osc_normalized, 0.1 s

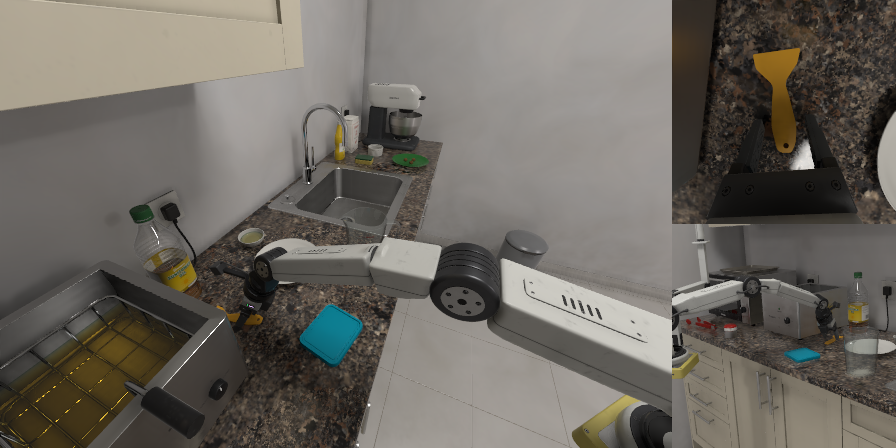R 627 509 27, 22 43 -88, 89 -45 0, 47. Camera 192 448 554, 76 -30 -58, -37 -93 0

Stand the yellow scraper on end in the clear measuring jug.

[-0.006, 0.002, -0.011, 0.000, 0.000, 0.000, -0.38]
